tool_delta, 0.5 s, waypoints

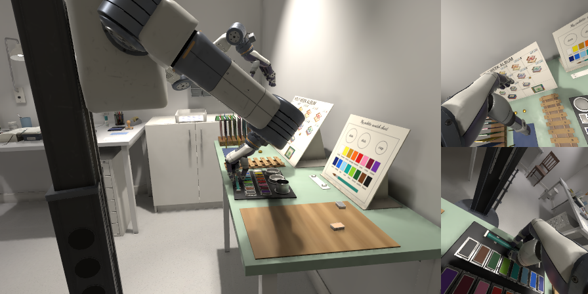R 48 375 859, 1 100 0, -100 1 2, 1, tips 15 35 124, 16 56 126, 7 45 63, -10 43 56, -22 41 51. L 169 50 1106, 0 100 0, -94 0 -34, 96, tips 15 12 123, 21 -106 124, 4 -106 125, -13 -107 122, -28 -104 102. Base. Camera 398, -1 28 96, 100 3 0

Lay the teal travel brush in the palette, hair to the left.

R500500501500500500508t500496500i499506500m500500500r500499500l501499501 L500500500 B500500500
